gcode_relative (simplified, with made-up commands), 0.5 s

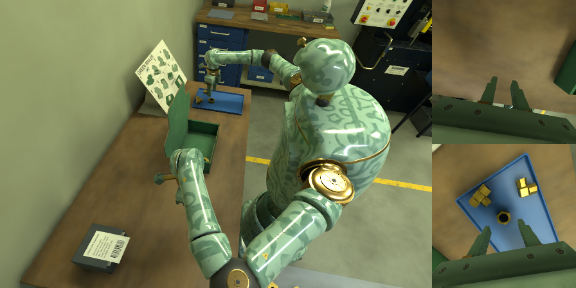R 493 -511 878, -1 -1 -100, -28 -96 1, 58. L 442 231 946, 0 0 -100, -4 -100 0, 30. Base. Camera 345 560 1609, 6 -67 -74, -98 -16 7

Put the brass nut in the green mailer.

T1 G91 G1 X0.3 Y1.8 Z-47.4 A0.0 B0.0 C0.0 S51.8
